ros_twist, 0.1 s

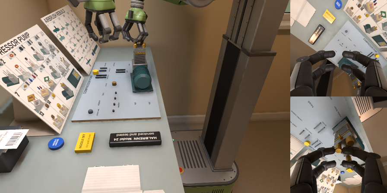R 403 -56 996, 15 23 -96, -83 56 0, 14, tips 19 -15 131, 18 15 131, -18 15 130, -18 -14 131. L 490 239 1093, 0 0 -100, 65 -76 0, 15, tips 19 15 131, 18 -16 131, -18 -15 130, -18 15 130. Base. Camera 389 846 1278, -4 -83 -55, -100 5 0

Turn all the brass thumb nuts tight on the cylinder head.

right_twist: {linear: {x: 0.000, y: 0.000, z: 0.000}, angular: {x: 0.00, y: 0.00, z: 0.00}}
right_gripper: {position: 0.012}
right_thumb: {thumb_x: 0.000, thumb_y: -0.048, thumb_z: 0.002}
right_index: {index_x: 0.000, index_y: 0.037, index_z: -0.008}
right_middle: {middle_x: 0.000, middle_y: 0.000, middle_z: 0.000}
right_ring: {ring_x: 0.000, ring_y: 0.017, ring_z: 0.000}
left_twist: {linear: {x: 0.000, y: 0.000, z: 0.000}, angular: {x: 0.00, y: 0.00, z: 0.00}}
left_gripper: {position: 0.015}
left_thumb: {thumb_x: 0.000, thumb_y: 0.000, thumb_z: 0.000}
left_index: {index_x: 0.000, index_y: 0.000, index_z: 0.000}
left_middle: {middle_x: 0.000, middle_y: 0.000, middle_z: 0.000}
left_ring: {ring_x: 0.000, ring_y: 0.000, ring_z: 0.000}
cmd_vel: {linear: {x: 0.000, y: 0.000}, angular: {z: 0.00}}
